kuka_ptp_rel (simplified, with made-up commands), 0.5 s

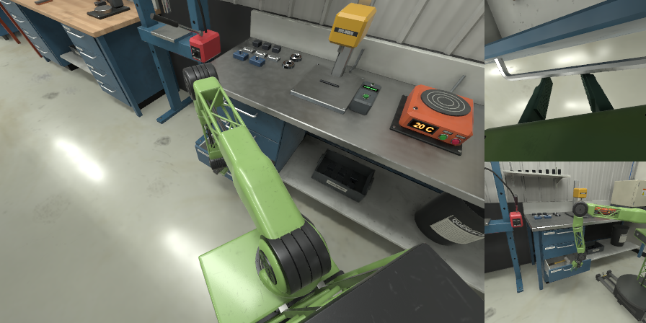R joints 0 80 114 10 -33 49, 767 -29 118, 33 -10 -94, -82 -53 -23, 50. Torso joints 653. Base. Camera 7 163 1256, 54 -26 -80, -43 -90 0

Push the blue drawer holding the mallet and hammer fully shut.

PTP_REL {A1 5.98, A2 0.22, A3 -7.38, A4 10.68, A5 4.00, A6 -17.04}
GRIP(50.2)
